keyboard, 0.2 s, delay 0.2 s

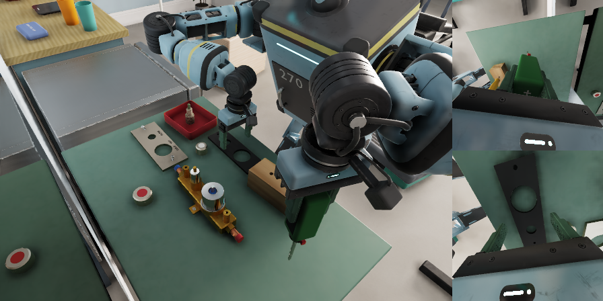R 43 623 703, -1 100 1, -79 -1 -61, 89. L 133 379 266, 1 100 1, -96 1 -28, 42. Base. Camera 1517, 1 69 72, 100 -2 0

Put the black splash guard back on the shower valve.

R> f20 w1 L> x12
